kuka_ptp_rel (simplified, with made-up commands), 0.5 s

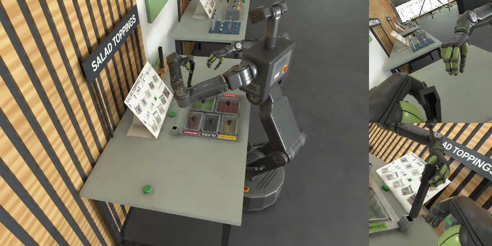R joints 41 52 -55 118 89 -29 -29, 428 -43 981, 21 53 -82, 30 76 57, 46, tips 15 16 124, 23 77 126, 6 77 125, -10 40 66, -21 39 60. L joints 65 56 -58 102 112 -62 -22, 455 141 1041, -16 -33 -93, -46 86 -22, 17, tips 14 -32 124, 23 -64 125, 5 -64 125, -10 -43 56, -22 -42 51. Torso joints 448. Base. Camera -580 1282 2019, 51 -52 -68, -74 -67 -5

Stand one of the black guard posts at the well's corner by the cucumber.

R: PTP_REL {A1 0.03, A2 -0.09, A3 -0.04, A4 -0.05, A5 -0.11, A6 0.00, A7 0.07}
R: GRIP(46.2)
L: PTP_REL {A1 -1.69, A2 0.99, A3 -0.03, A4 1.48, A5 -0.38, A6 1.30, A7 -0.42}
L: GRIP(2.4)
